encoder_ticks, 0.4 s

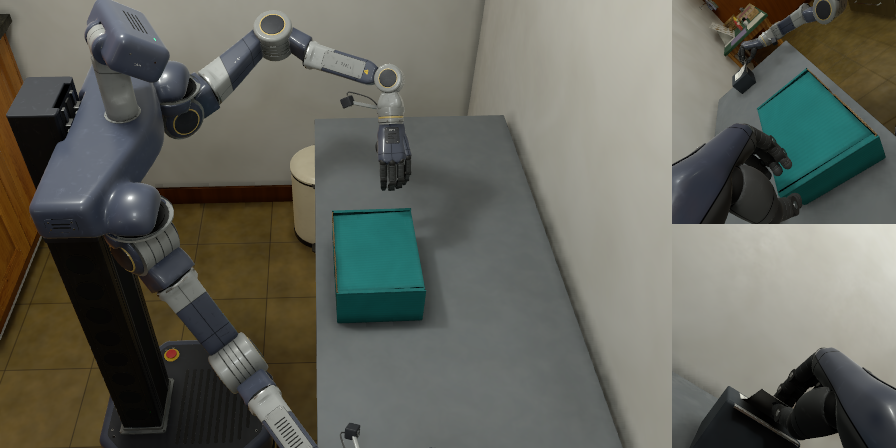R joints 39 44 25 41 88 -56 -104, 647 -561 904, 88 -1 -48, 48 -1 88, 0, tips 15 41 124, 20 52 125, 4 52 125, -13 51 121, -28 49 109. L joints 35 106 -109 60 -31 70 104, 567 148 985, 1 0 -100, -2 100 0, 29, tips 15 -25 124, 21 -69 126, 4 -69 125, -12 -69 121, -27 -72 109. Torso joints 532. Base. Camera 415 -1113 2044, 2 72 -69, 100 -3 0
2486,2552,2329,2513,3050,1410,860,0,15,41,124,20,52,125,4,52,125,-13,51,121,-28,49,109,2442,3254,811,2735,1700,2843,3228,29,15,-25,124,21,-69,126,4,-69,125,-12,-69,121,-27,-72,109,532,0,0,2048

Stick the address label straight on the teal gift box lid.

2486,2554,2327,2517,3048,1412,866,0,16,51,120,20,44,123,4,48,123,-13,51,120,-28,49,109,2442,3253,811,2734,1700,2843,3228,29,15,-25,124,21,-69,126,4,-69,125,-12,-70,121,-27,-72,109,532,0,0,2048
